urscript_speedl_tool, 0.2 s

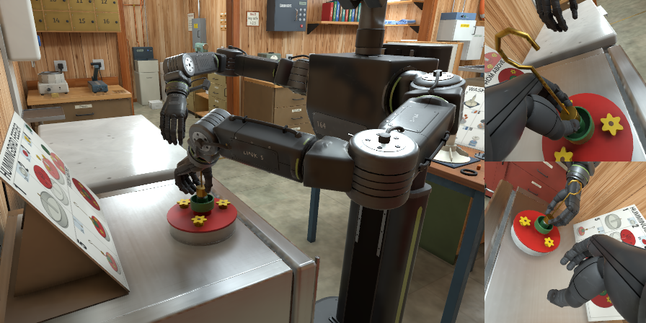R -165 271 907, 0 100 0, -2 0 -100, 41, tips 13 12 104, 18 66 106, 3 66 106, -10 67 103, -23 68 92. L -90 336 730, 17 96 24, 79 2 -62, 19, tips 14 -24 104, 18 -56 105, 4 -56 105, -11 -50 102, -23 -52 92. Base. Camera 443, 0 35 94, 100 -1 0

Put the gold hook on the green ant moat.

speedl(in_tool([0.000, 0.000, 0.000, 0.00, 0.00, 0.00]), a=5) # right
rq_move(124) # right
set_thumb([0.000, 0.000, 0.000]) # right
set_index([0.000, 0.000, 0.000]) # right
set_middle([0.000, 0.000, 0.000]) # right
set_ring([0.000, 0.000, 0.000]) # right
set_little([0.000, 0.000, 0.000]) # right
speedl(in_tool([-0.001, -0.003, 0.000, -0.03, -0.01, 0.06]), a=5) # left
rq_move(196) # left
set_thumb([0.005, 0.056, 0.015]) # left
set_index([0.001, -0.040, 0.010]) # left
set_middle([0.000, -0.020, 0.005]) # left
set_ring([0.000, -0.005, 0.000]) # left
set_little([0.000, -0.005, 0.000]) # left
set_base([0.000, 0.000, 0.00])
